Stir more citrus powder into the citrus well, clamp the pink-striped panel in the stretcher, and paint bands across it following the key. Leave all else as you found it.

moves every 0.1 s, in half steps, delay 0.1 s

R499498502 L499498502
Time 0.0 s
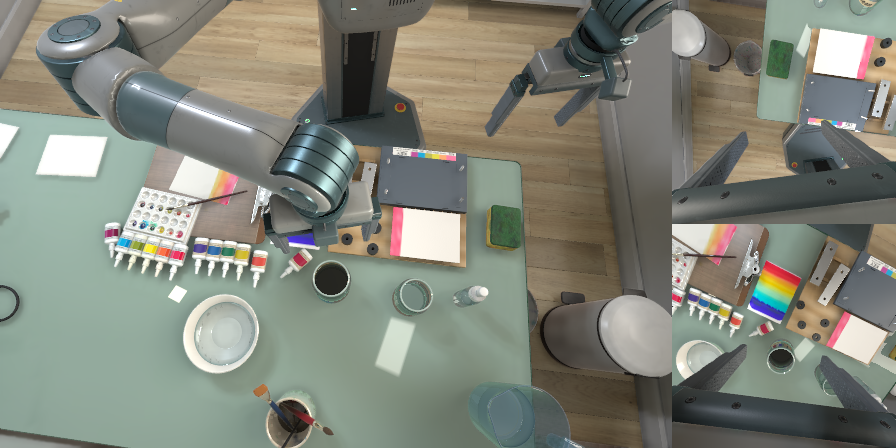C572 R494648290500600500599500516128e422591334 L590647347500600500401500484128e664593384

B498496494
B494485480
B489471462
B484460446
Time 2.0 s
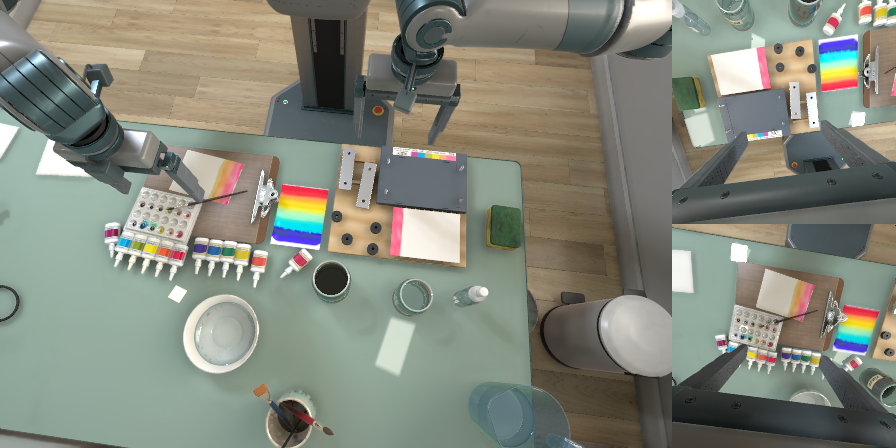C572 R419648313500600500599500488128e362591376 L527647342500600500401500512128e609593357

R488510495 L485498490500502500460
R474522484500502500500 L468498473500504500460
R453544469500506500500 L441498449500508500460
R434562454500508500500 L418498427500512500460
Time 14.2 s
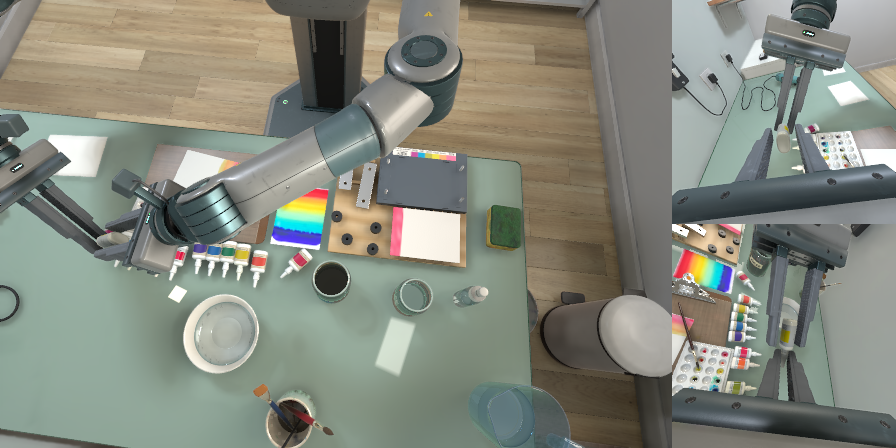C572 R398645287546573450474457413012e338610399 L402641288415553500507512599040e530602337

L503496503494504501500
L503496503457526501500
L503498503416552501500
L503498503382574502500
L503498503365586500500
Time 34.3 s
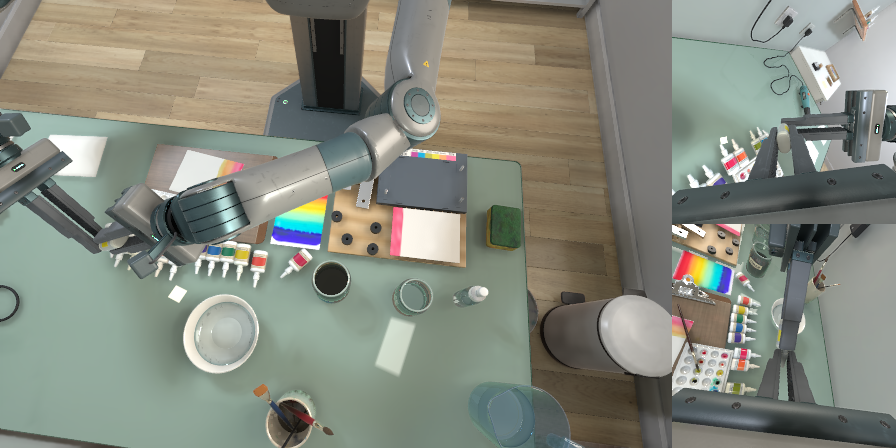C572 R399645287546573450474457414011e338609399 L403641288415553500453426548019e527625338

hold
hold
hold
hold
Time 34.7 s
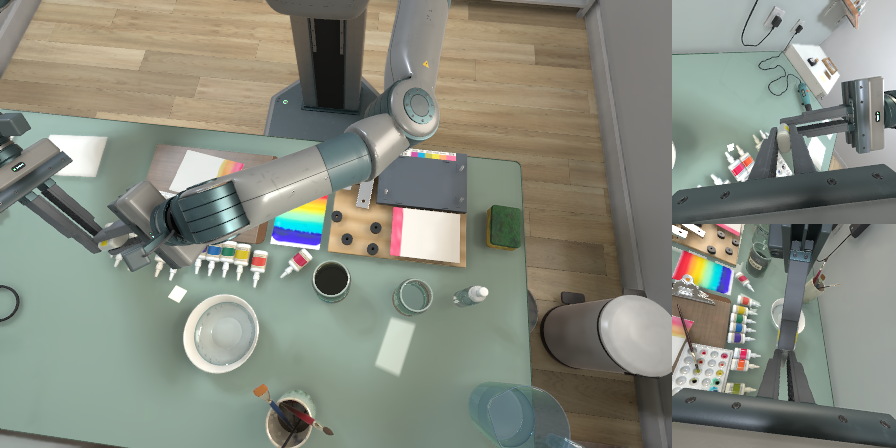C572 R399644287546573450473457414011e338609400 L403641288415553500455429554019e526625338

R502498501502498501500
hold
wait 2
L502498504497502500531
hold
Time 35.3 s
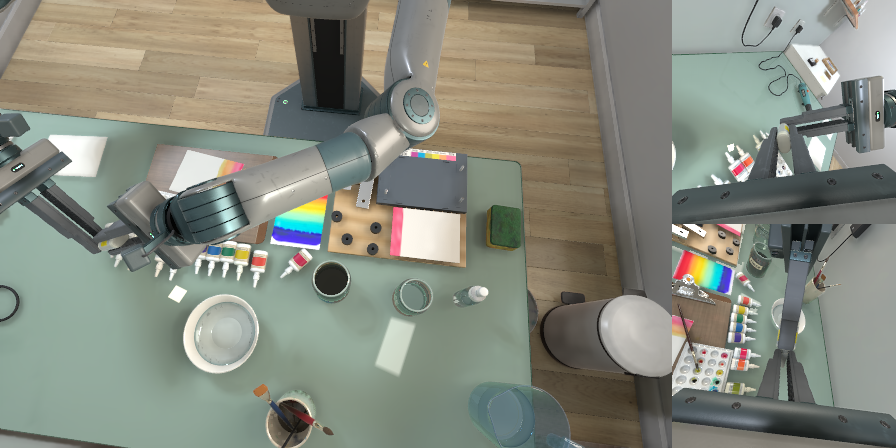C572 R399645287546573450474457413011e338609399 L403641288415553500455429553019e526625338

hold
L503498503
L513490503500500500500
L530480501
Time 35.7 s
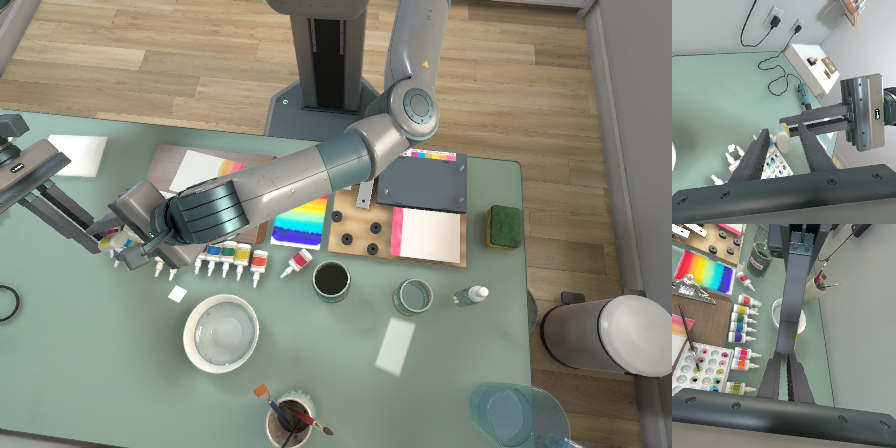C572 R399645287546574451474458413011e338609399 L403641288415553500455429555050e526625338

L560466503500500497500
L596452503499500494500
R503502503498496506500 L629458507501500480500
R500514503497486516500 L658484513500500459500
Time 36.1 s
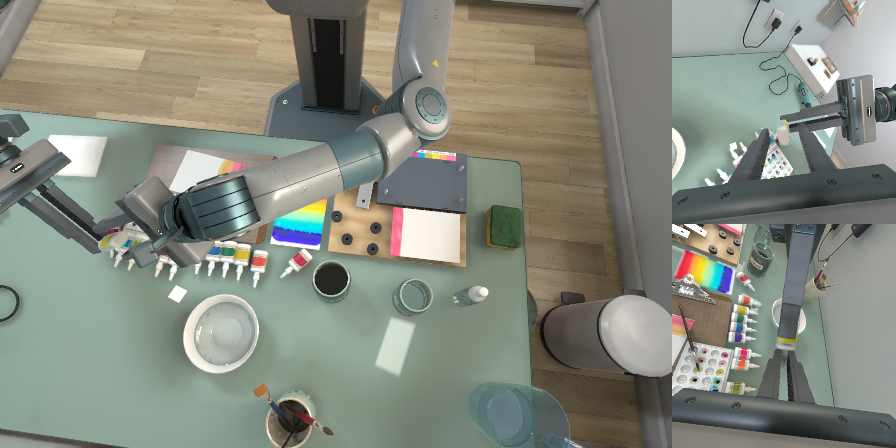C572 R399645287546574451474458413011e338609399 L411636288416555499454430555050e537622336

R497530503496468533500 L675514517500500438500
R490550502496450551500 L685536520500500422500
R487566503499432564500 L692548521500500415500
R485576503501418571500 L697550522501500410500
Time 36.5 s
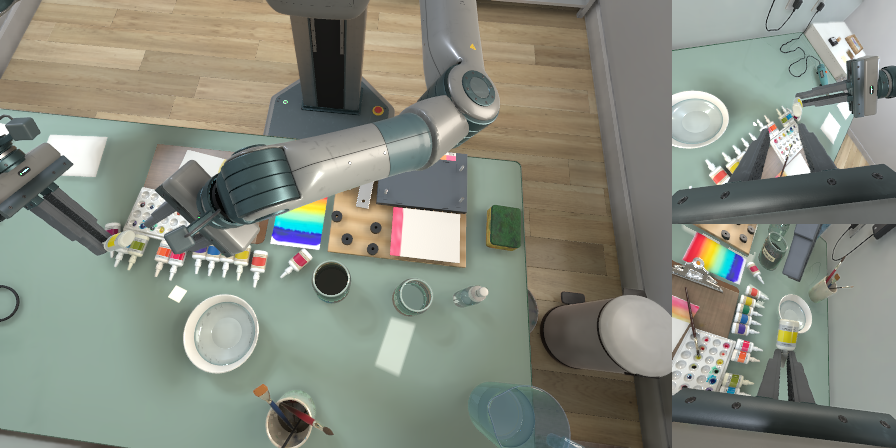C572 R398650287541580456497453412011e341608394 L436638290436577499436447555050e549610335

R483580504506408572500 L697548522501500410500
R482580506508402569500 L690544521501500410500e505426509
R481580505512398564500 L668536519501500420500
R481580508516396560500 L637526517501500436500
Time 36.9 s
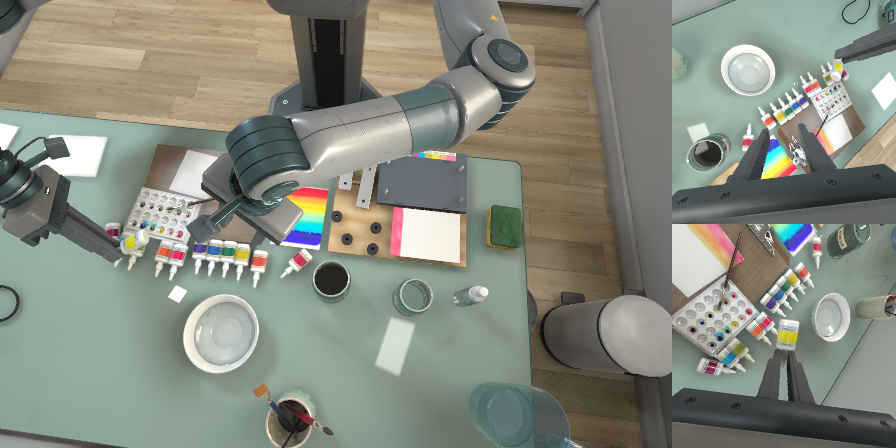C572 R395662287526593474552464423011e350608383 L464646293475597499419479554050e553599336

R482584506521396553500 L595516513500500456500
R482590506523400547500e588512422 L556508507500500474500
R486594504524416537500
R489594504518442525500
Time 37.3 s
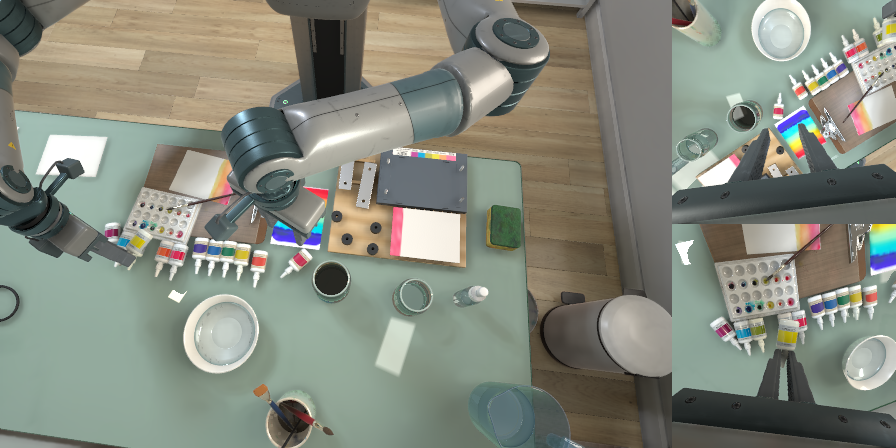C572 R392675288508599493591490460011e362609373 L479649295498600499416499554050e553595337

R495586503510466513500 L505498504
R497568503
R500552503500494503500
R503538503
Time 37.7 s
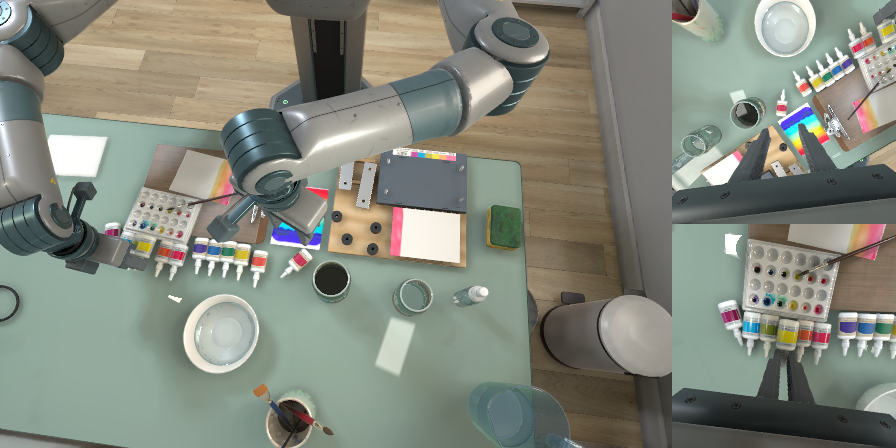C572 R391688288500600500598500478011e366614370 L479649295499600500416500554050e553595337

R503526503
hold
hold
hold
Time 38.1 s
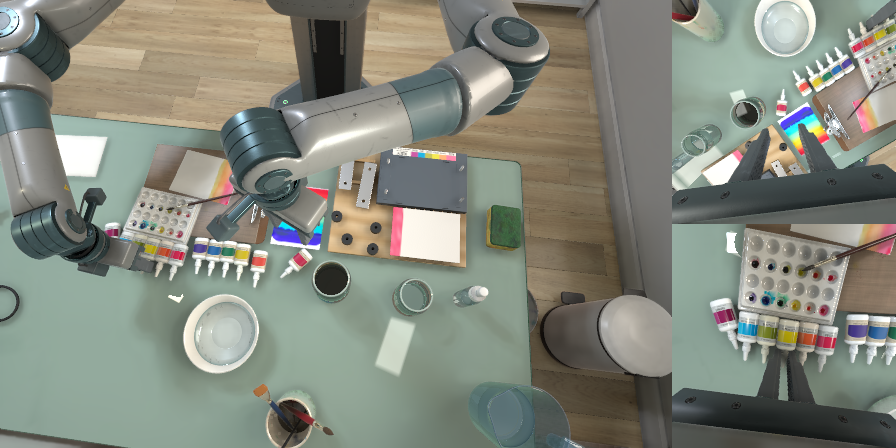C572 R391693288500600500598500479011e366616369 L479649295499600500416500554050e553595337

R502498501
hold
hold
hold
hold
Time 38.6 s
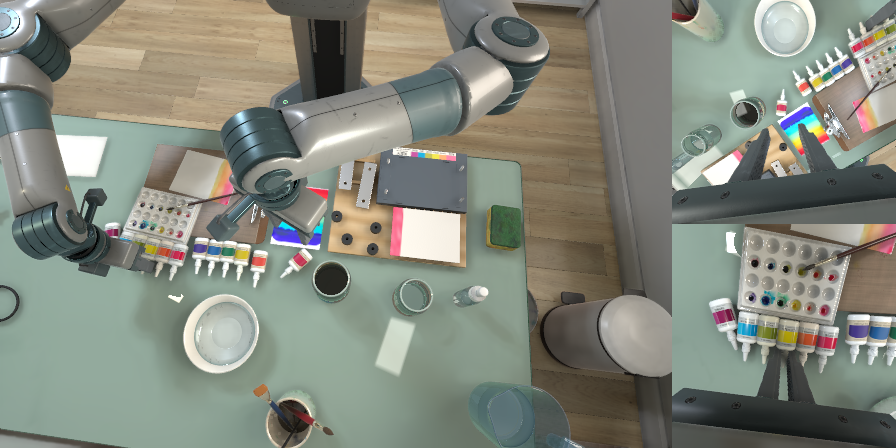C572 R391693288500600500598500479011e366616369 L479649295499600500416500554050e553595337

L499500502
hold
hold
hold
hold
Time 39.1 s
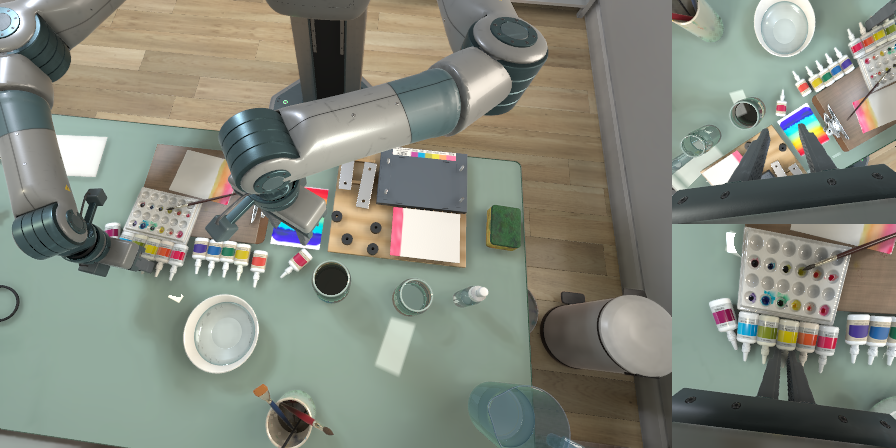C572 R391693288500600500598500479011e366616369 L479649295499600500416500554050e553595337

R502498501500500500510
R502498501500500500508
hold
hold
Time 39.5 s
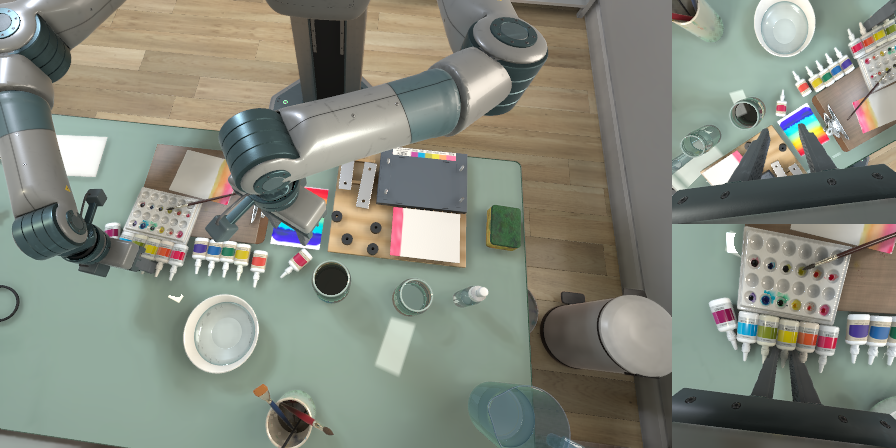C572 R391693288500600500598500479019e366616369 L479649295499600500416500554050e553595337

L507500504500490500500
L515502504500474500500
R500486503 L529508506500446500500
R502466501 L543514507500416500500
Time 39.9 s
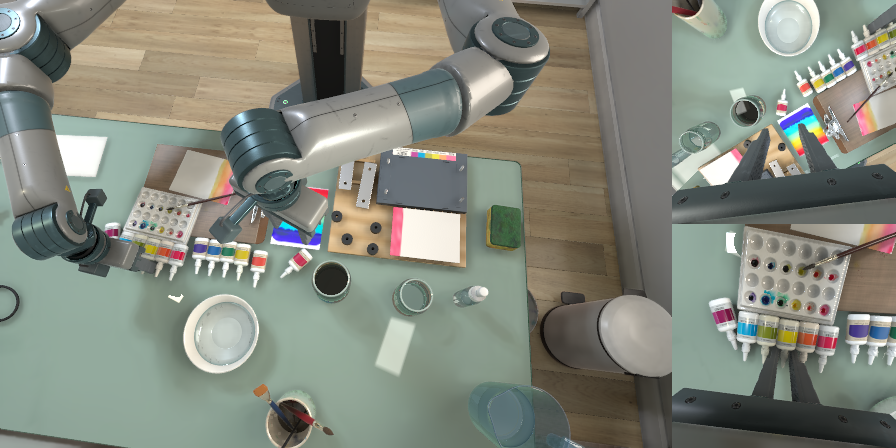C572 R391693288500600500598500479019e366616369 L480649295500600500411500545050e554596337

R510444513498508506500 L555520509500388500500
R524428530493522518500 L564524511500370500500
R542434553489538530500 L565526512502364501500
R557452570480554540500 L565526512502366501500
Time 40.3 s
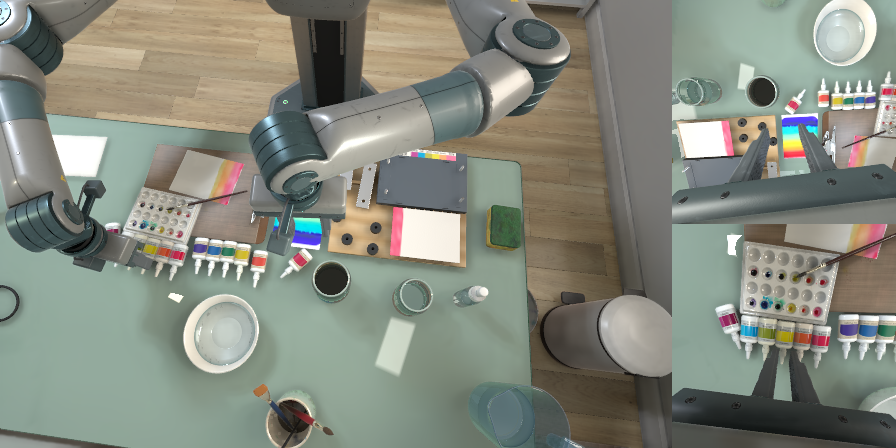C572 R393686290496600499596504473019e365612370 L487652296500600499400500495050e560596338

R566472583475564547511 L564524511502370501500e559506510
R574486589468570549500 L562524510502372501500
R577490595461572551500 L562524510500370500500
R581490600455572551500 L564526511500368500500
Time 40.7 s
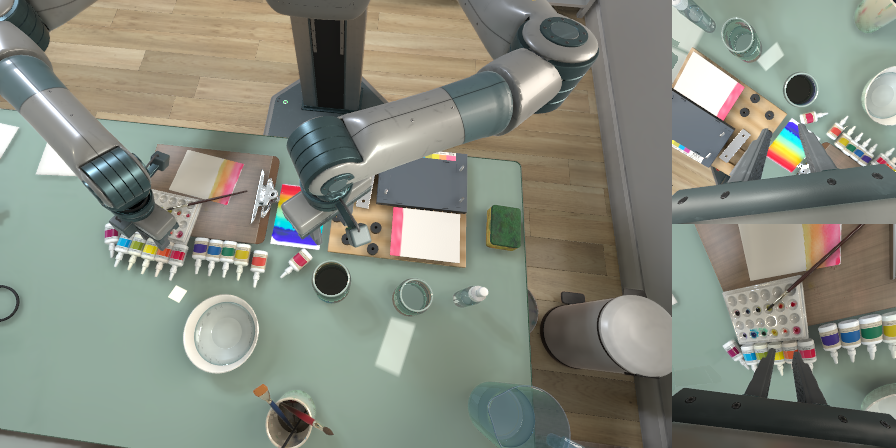C572 R402681302471595491580519443030e365605371 L497656297500600500426499433050e570597339

R584488603448572551500 L564526511500364500500
R585486601442568548500e624476434 L565526512502360501500
R582486599439564546500e648456433 L568526512502356501500
R569486583444552540500e655446441 L569526510502354501500
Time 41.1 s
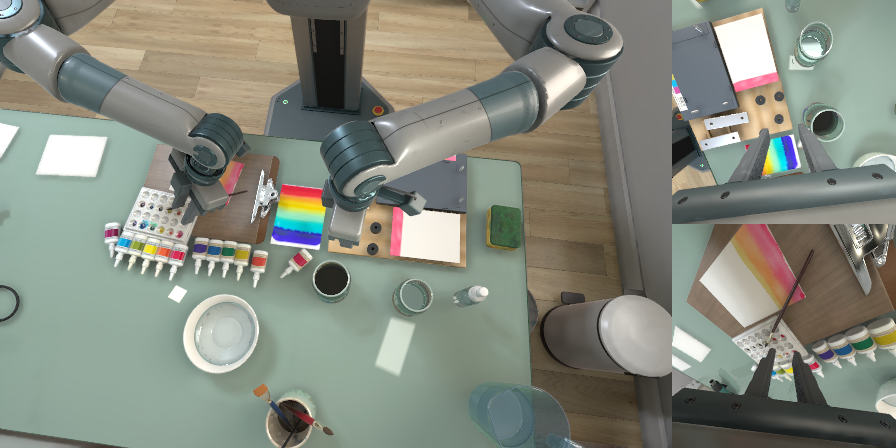C572 R416680318440578482545515412030e382601361 L508661299500600500496500400050e581599342

R553486567453540532500e638448455 L568526512500354500500
R531490544468526520500e597462474 L568526512500354500500
R515494526 L567526513500354500500
L568526512500354500500e555504524
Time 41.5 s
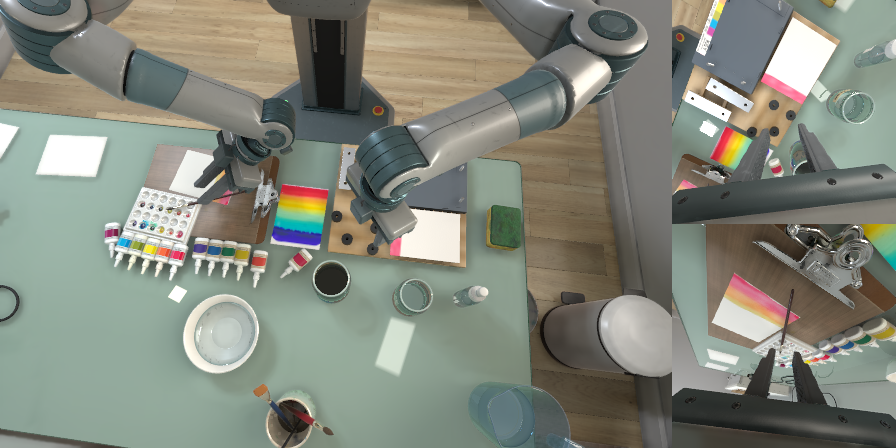C572 R423678327427564479528500404030e400594356 L518665301500600500566500425050e591600346

L566526511500354500500
L566526511500354500500
L568528512500352500500
L568528512500352500500
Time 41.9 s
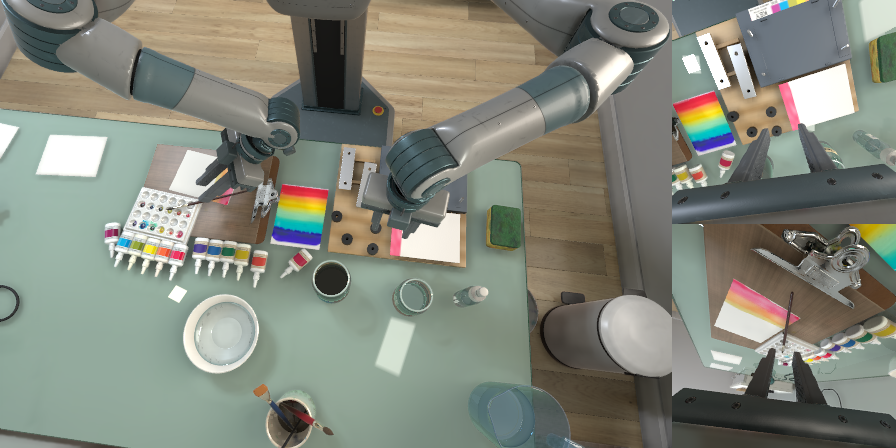C572 R424678327426564479527499404030e401593355 L528670302500600499600500491050e599601350

L568528512500352500500e550510528
L568526512500354500500e545508527
L565526512500354500500e542504527
L564524511502358501500
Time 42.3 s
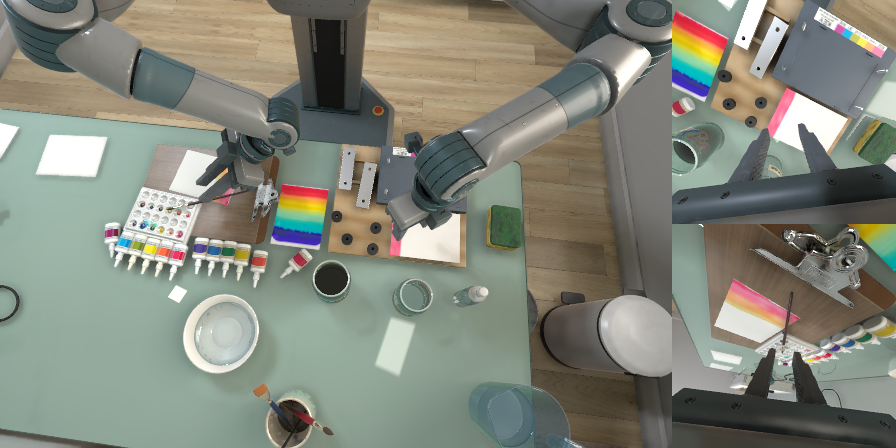C572 R424678327426564479527499404030e401593355 L537674303500600499584501555050e605602353

L561524511502364501500
L552520509500384500500
L539516509500410500500
L526510506501442498500
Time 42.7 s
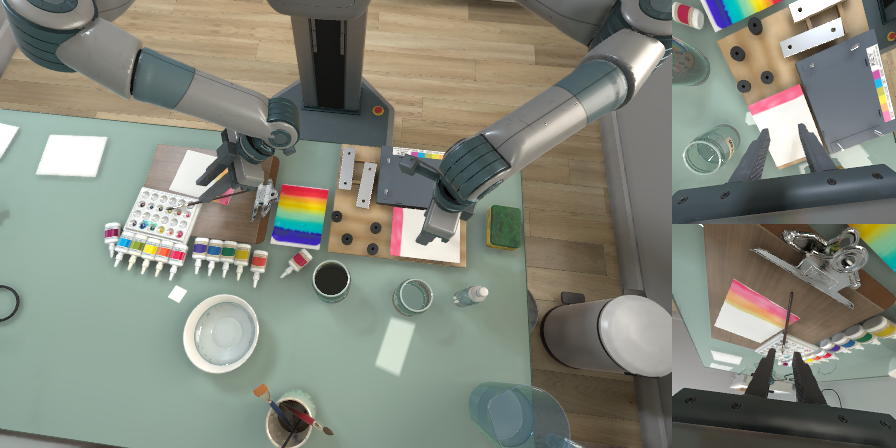C572 R424678327426564479527500404030e401593355 L547678305500600499530501595050e612603358

hold
hold
hold
L500498503500498500500
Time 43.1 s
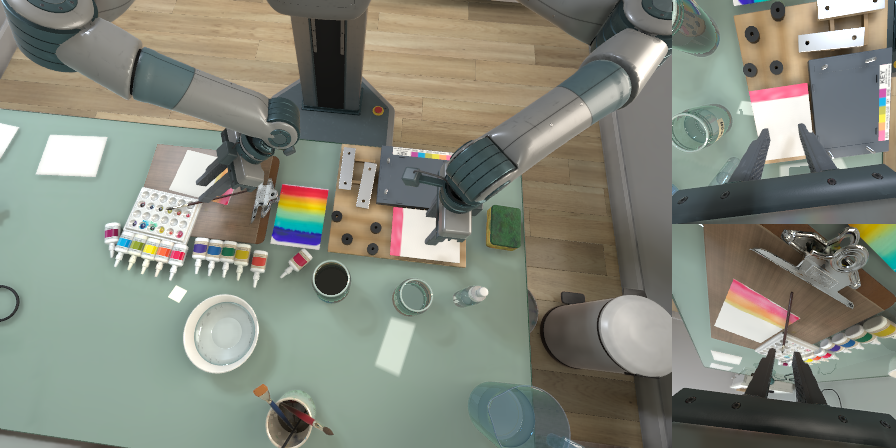C572 R424678327426564479527500404030e401593355 L549679305500600500512500599050e614604359

hold
hold
hold
hold
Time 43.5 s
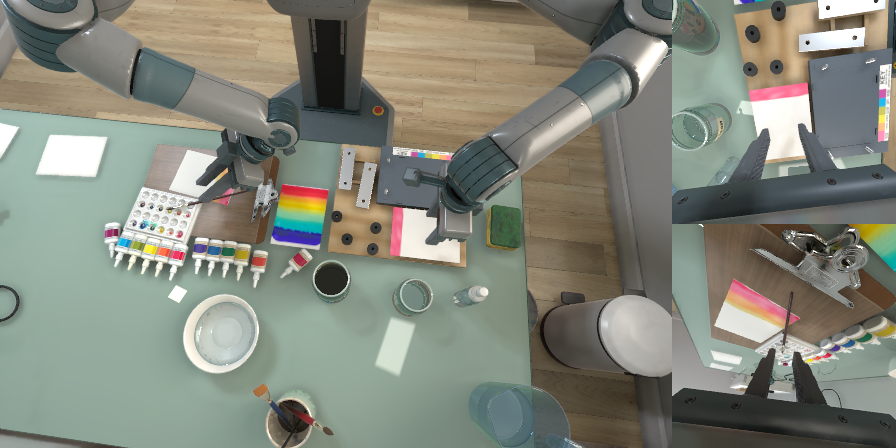C572 R424678327426564479527499404030e401593355 L549679305500600500511500599050e614604360

R497500503 L496496502
R496500502
L495496503
R496500502
hold
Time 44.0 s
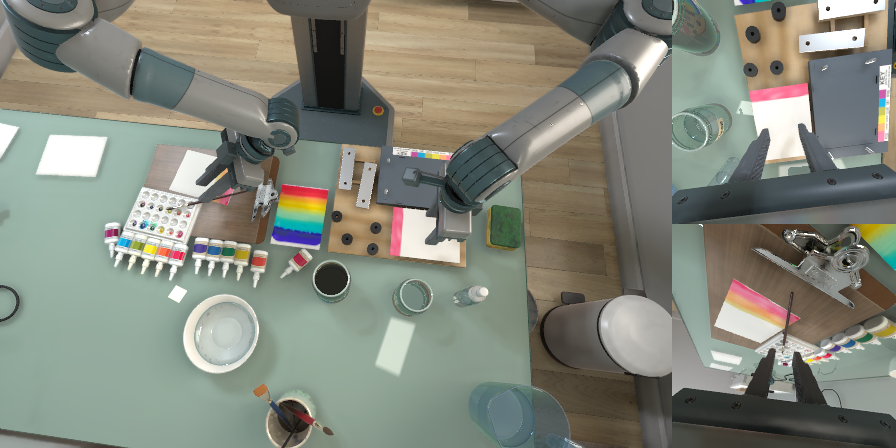C572 R423678327426564479527499404030e400593355 L549679305500600500511500599050e614604359

hold
R497514503500498500486e510498498
R497530503e519496495
R496548505500496500500e525508492
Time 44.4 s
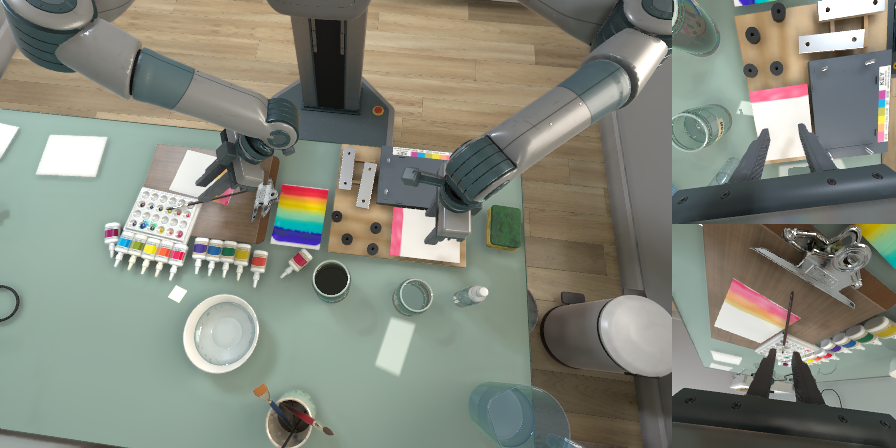C572 R423679327426564479527500404016e401593355 L549679305500600500511500599050e614604359

R496558505
R497554503
R497544503
R497534503
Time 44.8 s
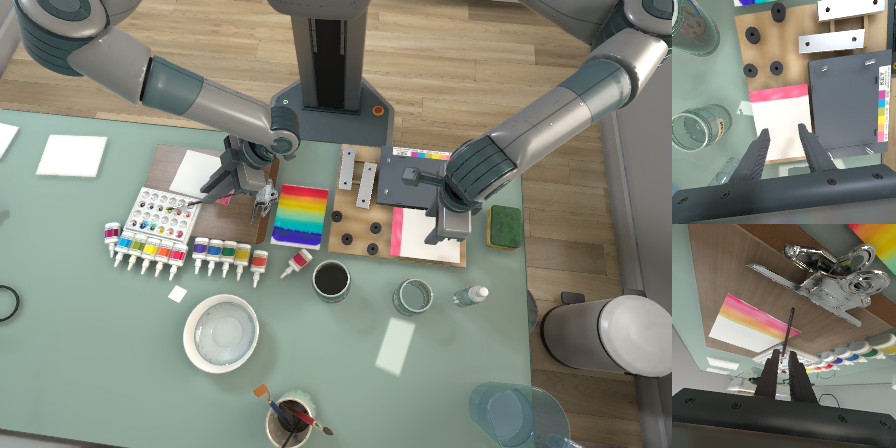C572 R423686327426564478528500404016e403595354 L549679305500600500511500599050e614603359

R500524503 L499496502
R500516503
hold
hold
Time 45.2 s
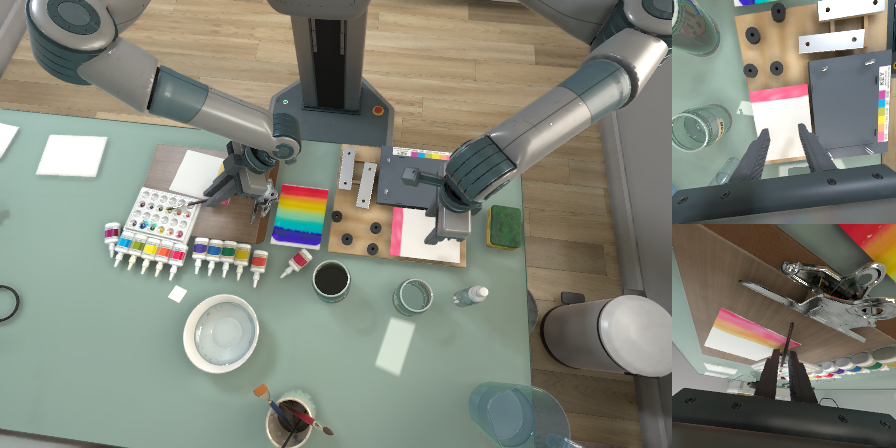C572 R423691327426564478528500404016e404598354 L549678305500600500511500599050e614603359

hold
R497502503
R497498503501500498484
hold
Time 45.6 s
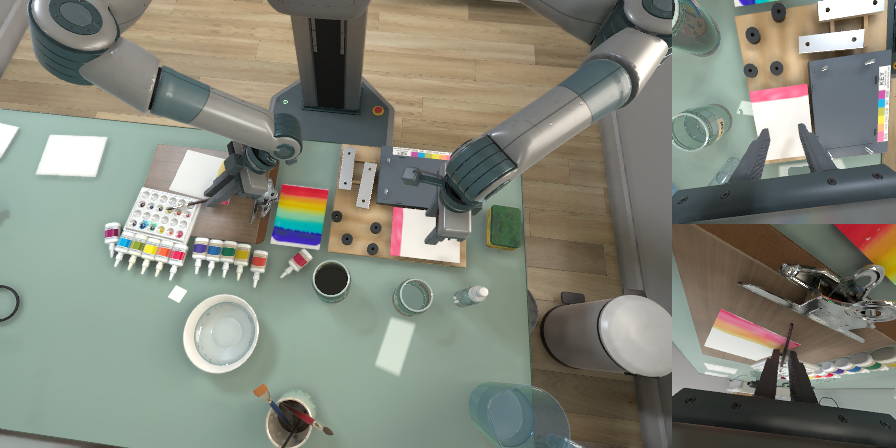C572 R423691327426564478529500404016e405598353 L549678305500600500511500599050e614603359

hold
hold
R497494503
R499474502500500497500
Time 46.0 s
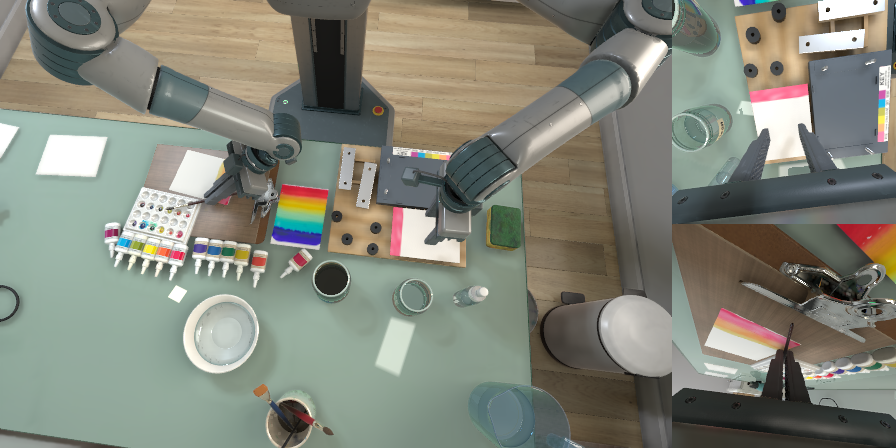C572 R423691327426564478529500404005e404598354 L549678305500600500511500599050e614603359

R500452500495500493500
R501440496481506479500
R502438491466512462500
R500446490456518446500
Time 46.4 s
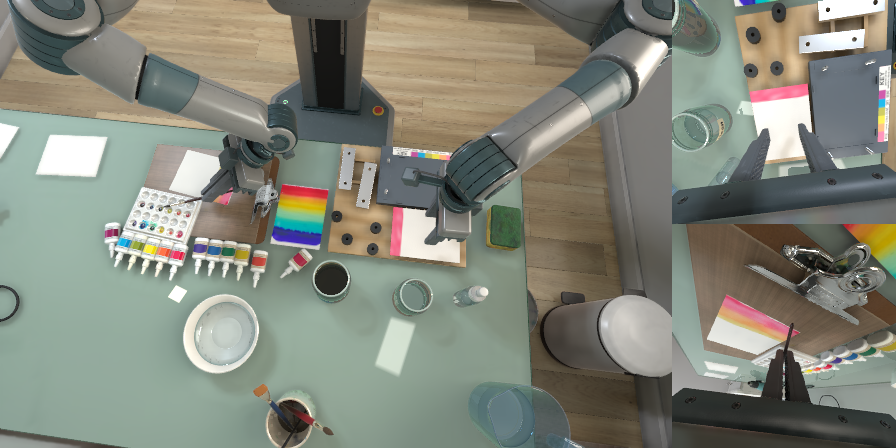C572 R423685327430567476527494404005e402594355 L549678305500600500511500599050e614603359

R497448487450522435500
R495452488450526428500
R489450488453528425500
R483450489460530423500e341504599
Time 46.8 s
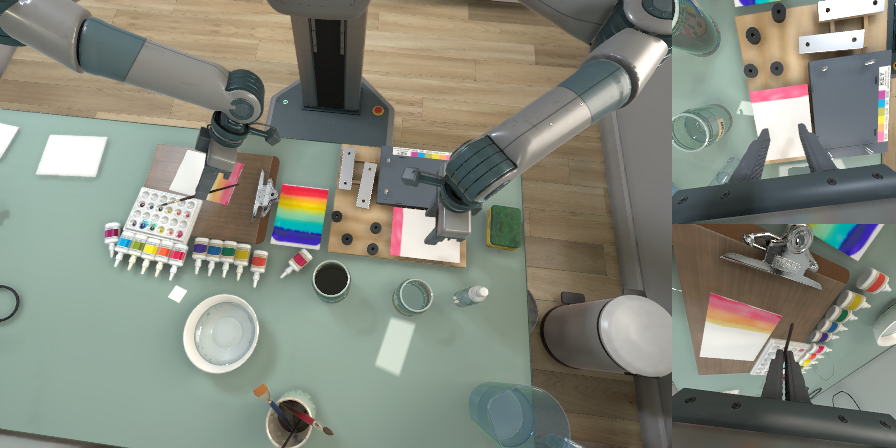C572 R423676325454581463506461408005e378588366 L549678305500600500511500599050e614603359

R478448489464530421500e340514612
R471450491468532419500e343526625
R465450492472532417500
R457454493478532417500
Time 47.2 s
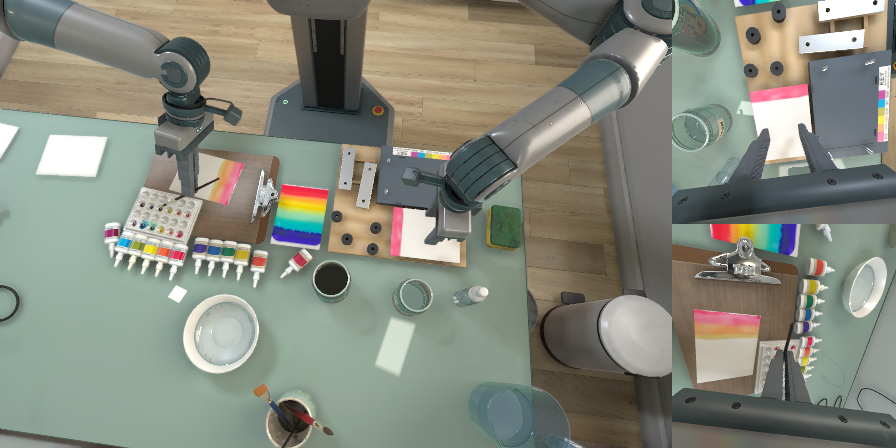C572 R419669323482587454472451418005e354591383 L549678305500600500511500599050e614603359

R450458492485532415500
R442464491490532414500
R437470492494532412500
R435476491499530416500e420558644
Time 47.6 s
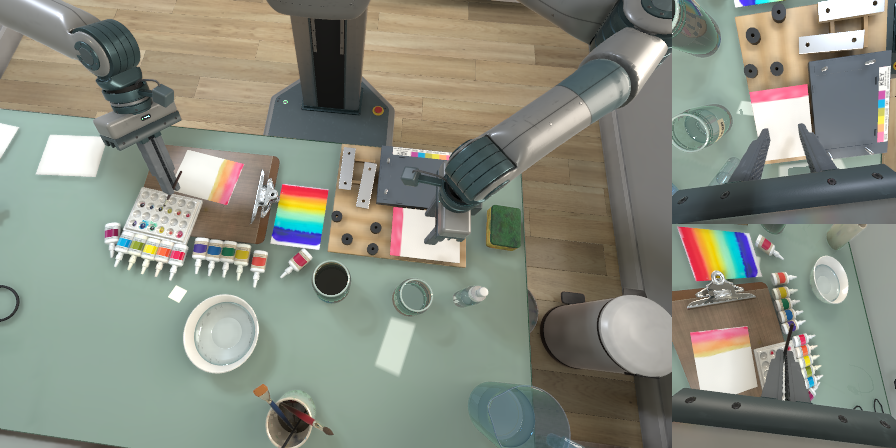C572 R411664322513585449440466428005e335600406 L548678305500600500511500599050e614604359

R435480491502528419500e441550625
R444486490503522433500
R455490492504518449500
R471494494503510468500
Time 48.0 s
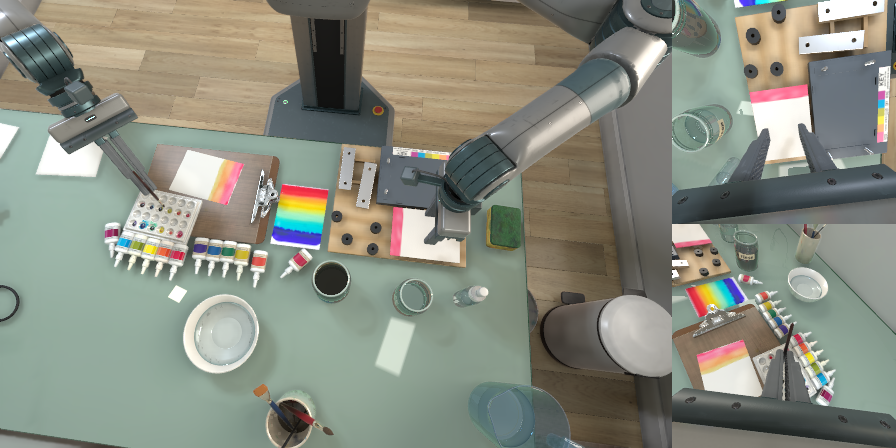C572 R402662320537577448423494436005e326607423 L548678305500600500511500599050e614603359

hold
hold
hold
R502498501
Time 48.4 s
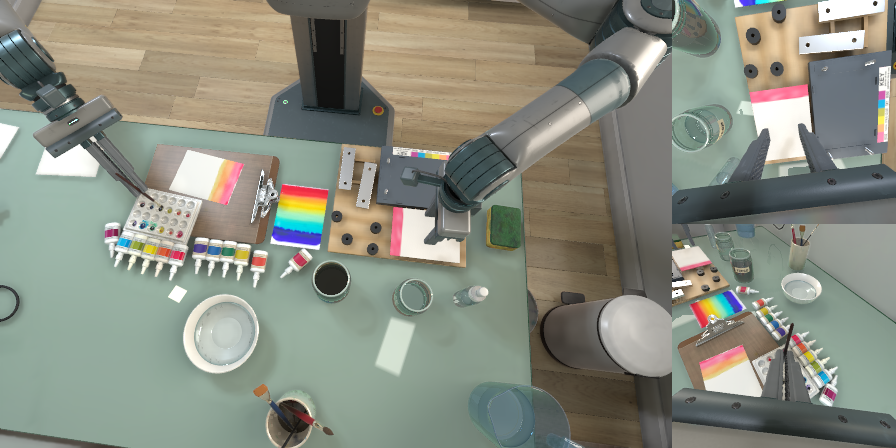C572 R400662319541574447422500438005e326608426 L548678305500600500511500599050e614603359

hold
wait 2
R503498503
R506498502
hold
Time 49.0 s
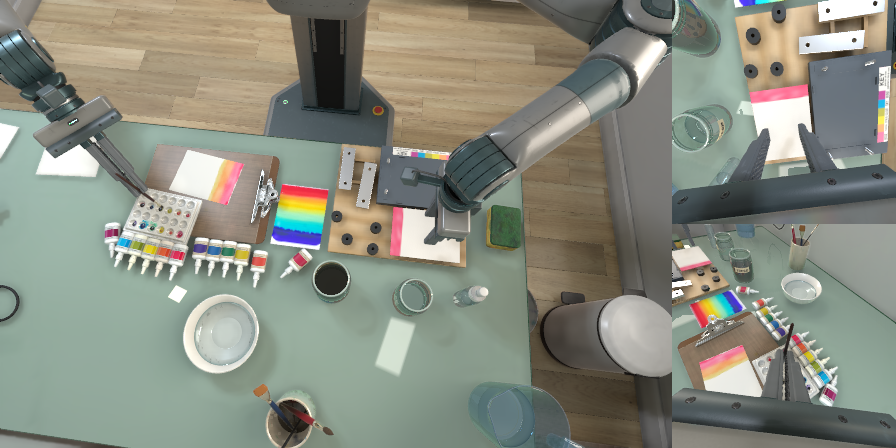C572 R401662319541574447422500438005e326608426 L548678305500600500511500599050e614603359

hold
hold
hold
R500512503498500499500
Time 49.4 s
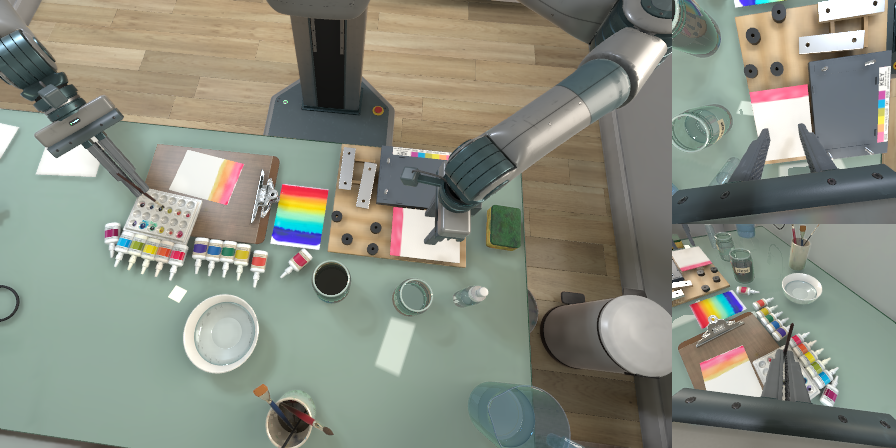C572 R401662319541574447422500438005e326608426 L548678305500600500511500599050e614603359

R499526504497500497500
R498532506
R499528504
R500522503
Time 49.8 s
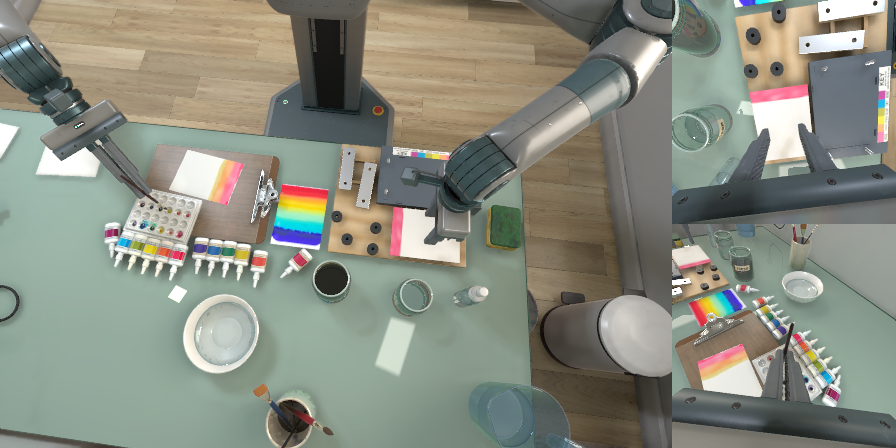C572 R401666320542573447422500438005e325610427 L548678305500600500511500599050e614603359

R500518503
hold
hold
hold
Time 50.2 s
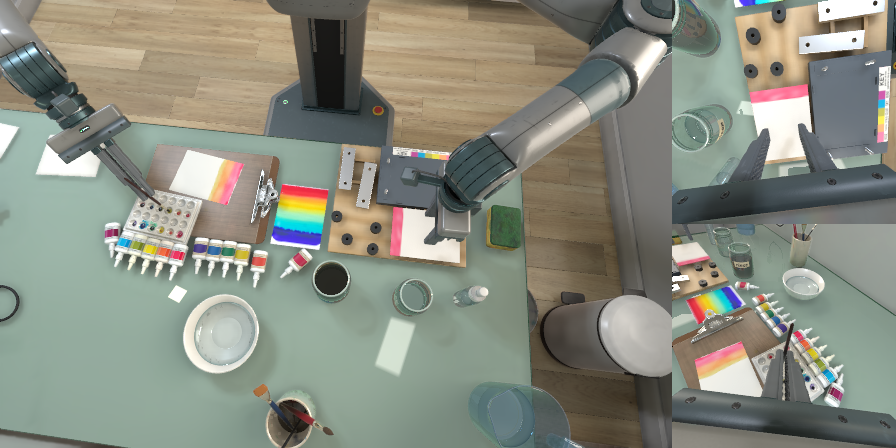C572 R401668320542573446422500438005e325611427 L548678305500600500511500599050e614603359

hold
hold
hold
R502498501
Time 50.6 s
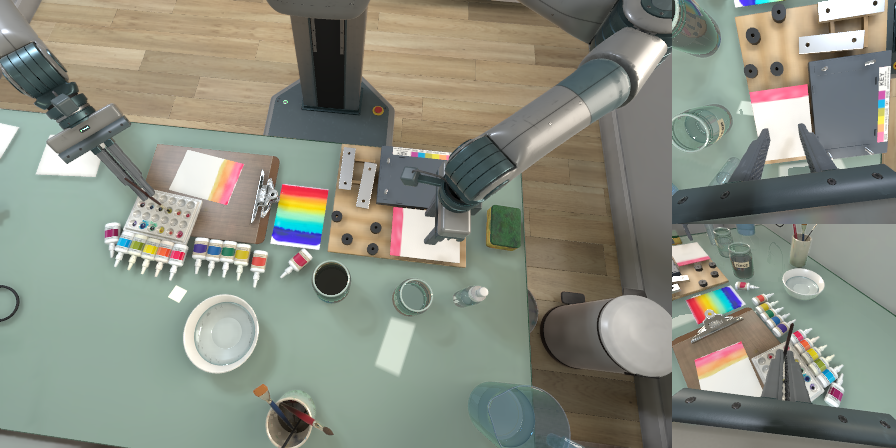C572 R401668320542573446422500438005e325611427 L548678305500600500511500599050e614603359

hold
R504498501
R505498504
R502498507
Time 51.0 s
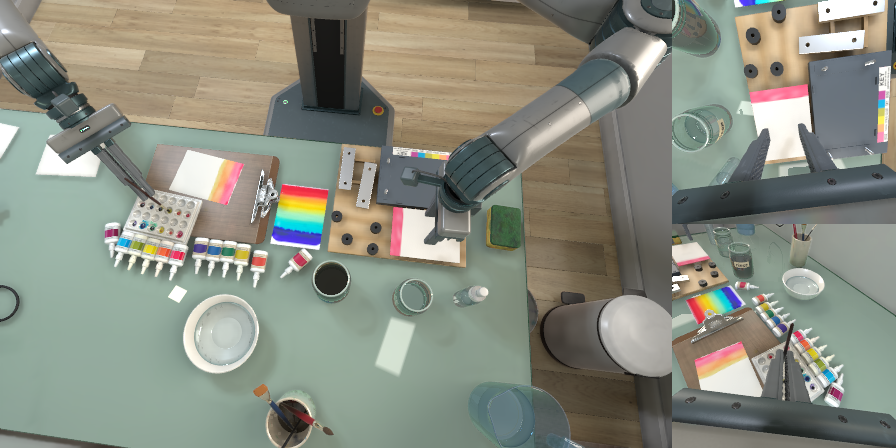C572 R401668320542573446422500438005e325611427 L548678305500600500511500599050e614604359

R498498506
R493498505
R493498499
R495498493
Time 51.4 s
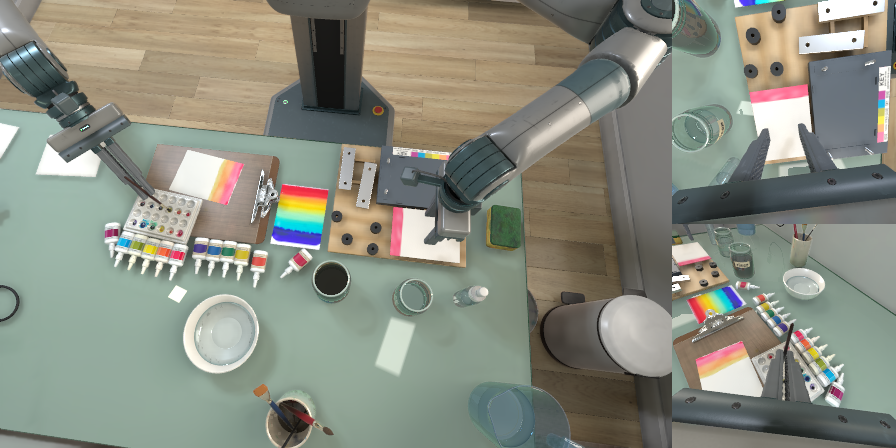C572 R400668320542573446422500438005e325611427 L548678305500600500511500599050e614603359

R501498493
R506498492
R510498498
R510498503
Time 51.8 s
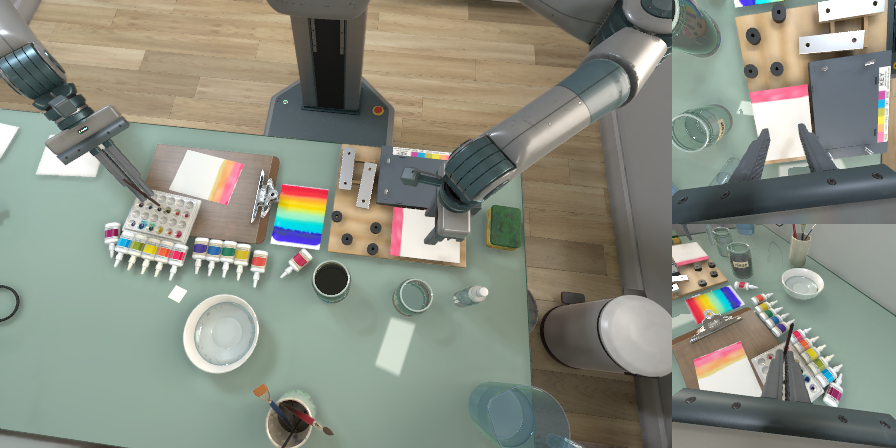C572 R400668319542573447422500438005e325611426 L548678305500600500511500599050e614603359

R508498509
R503498513
R497498510
R491498505
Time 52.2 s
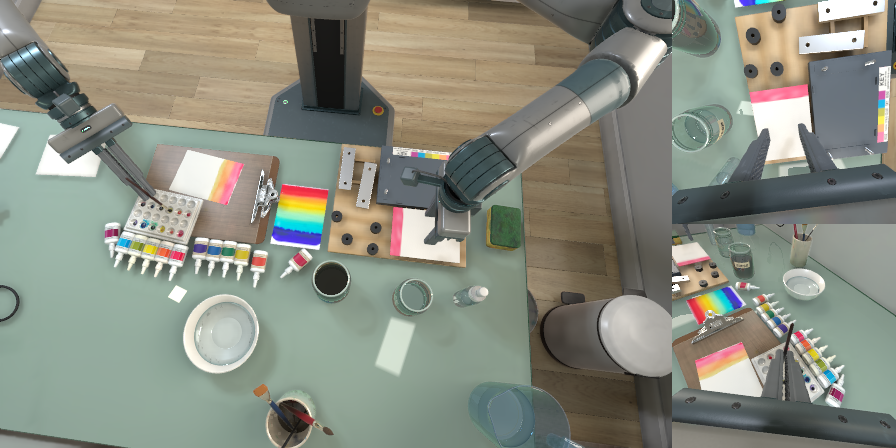C572 R401668320542573446422500438005e325611427 L548678305500600500511500599050e614603359

R491498498
R494498495
R501498493
R507498495
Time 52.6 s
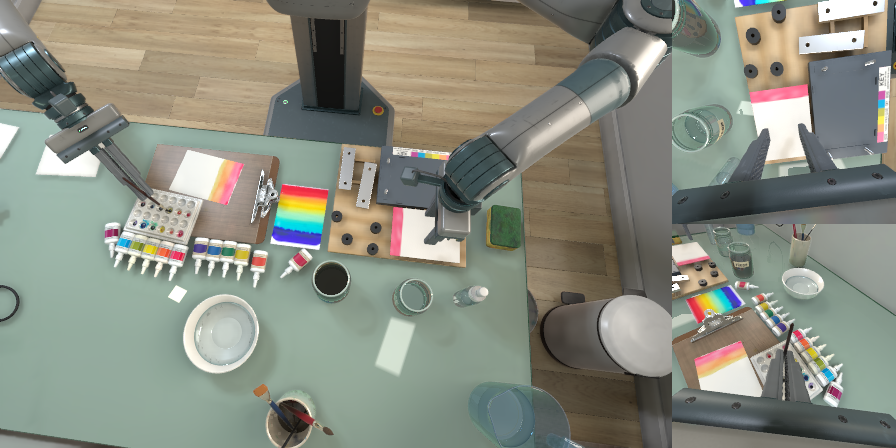C572 R400668320542573447422500438005e325611427 L548678305500600500511500599050e614603359

R511498499
R512498505
R508498509
R501498511
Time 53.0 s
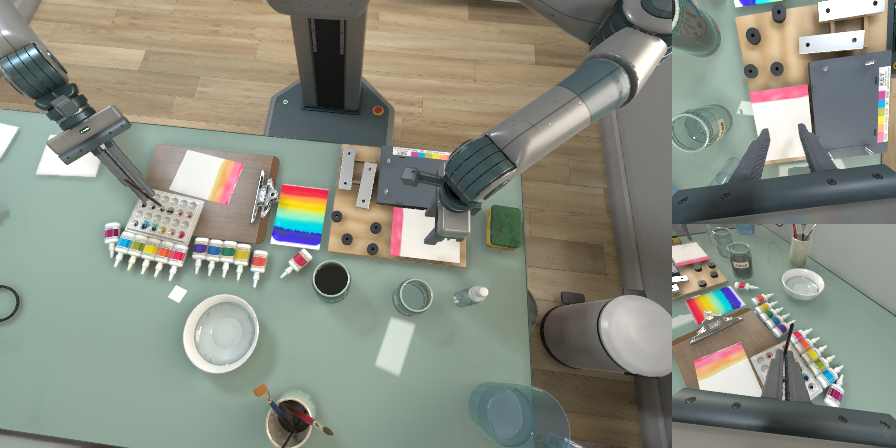C572 R401668319542573446422500438005e325611426 L548678305500600500511500599050e614603359

R495498509
R491498505
R491498498
R494498495
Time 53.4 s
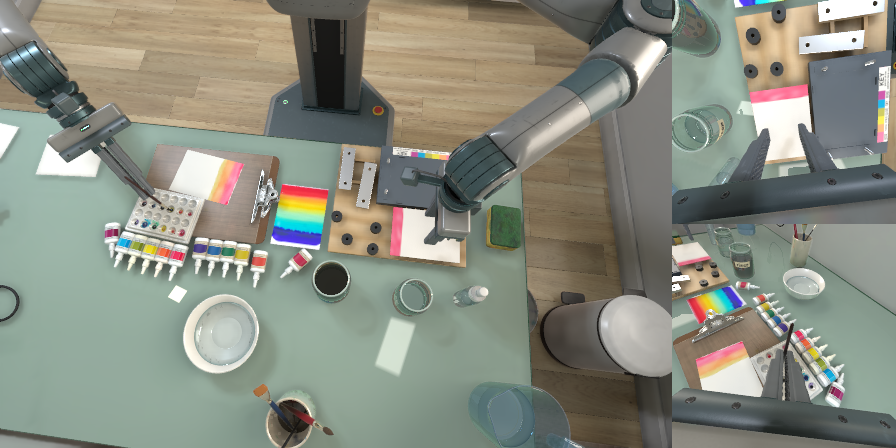C572 R400668320542573446422500438005e325612427 L548678305500600500511500599050e614603359

R501498493
R508498494
R510498498
R510498503
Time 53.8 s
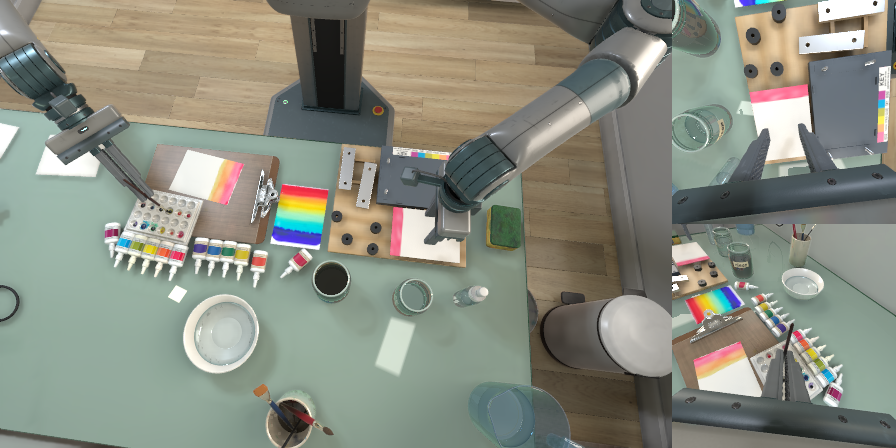C572 R400668319542573447422500438005e325611427 L548678305500600500511500599050e614603359

R507498511
R503498513
R495498509
R491498505
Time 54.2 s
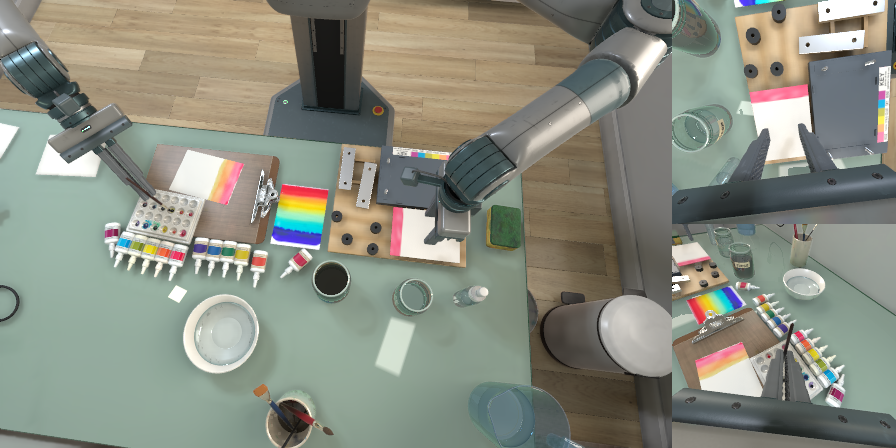C572 R401668320542573446422500438005e325612427 L548678305500600500511500599050e614603359

R491498498e500492500
R495498493
R501498493
R506498492
